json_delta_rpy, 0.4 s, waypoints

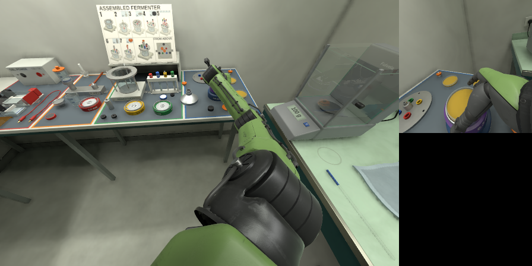R 508 -721 92, 57 -40 -72, -56 -83 1, 72, tips 15 -12 123, 15 106 123, 6 43 73, -10 41 63. Base. Camera 101 -60 517, 43 -50 -75, -76 -65 0

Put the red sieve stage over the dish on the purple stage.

{"arm": {"position": {"x": 0.0, "y": 0.3, "z": 36.9}, "rotation": {"roll": 0.0, "pitch": 0.0, "yaw": -0.5}, "thumb": {"thumb_x": 0.0, "thumb_y": 0.7, "thumb_z": 0.4}, "index": {"index_x": -0.1, "index_y": -0.1, "index_z": 0.6}, "middle": {"middle_x": 0.0, "middle_y": 0.4, "middle_z": 1.6}, "ring": {"ring_x": 0.0, "ring_y": -1.1, "ring_z": 2.3}}}
